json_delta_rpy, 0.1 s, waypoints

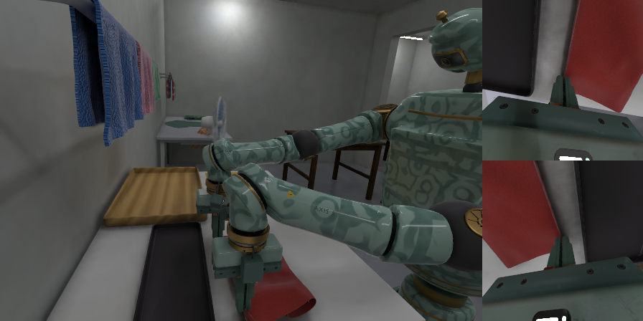R 647 -105 26, 1 -1 -100, 100 1 1, 2. L 632 120 26, 0 1 -100, -100 -1 0, 2. Base. Camera 737 476 386, -23 -94 -26, -97 22 6

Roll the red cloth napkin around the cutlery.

{"right": {"position": {"x": 3.9, "y": -1.2, "z": -0.5}, "rotation": {"roll": -0.1, "pitch": -1.5, "yaw": 0.0}, "grip": 0.04}, "left": {"position": {"x": 7.1, "y": 1.4, "z": -1.1}, "rotation": {"roll": 0.1, "pitch": -1.3, "yaw": 0.0}, "grip": 0.05}, "base": {"forward": 0.2, "left": -0.1, "turn_left": 0.0}}
